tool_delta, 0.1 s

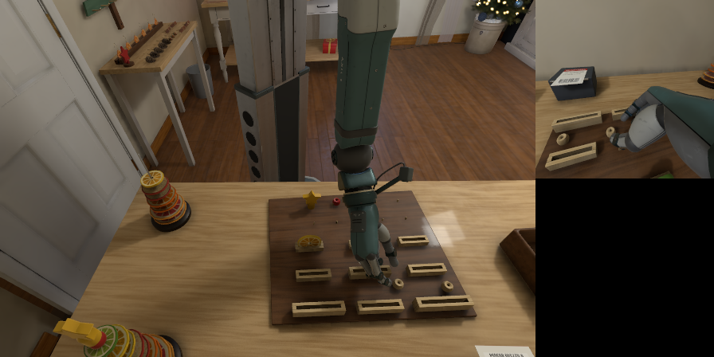R 200 515 237, 53 77 -35, -55 0 -83, 17, tips 15 25 124, 15 69 126, 7 43 74. Base. Camera 564, -5 71 70, 100 7 0

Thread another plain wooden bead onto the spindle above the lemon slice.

R501501511503492494501t500500500i500500500m500500500 B500500500
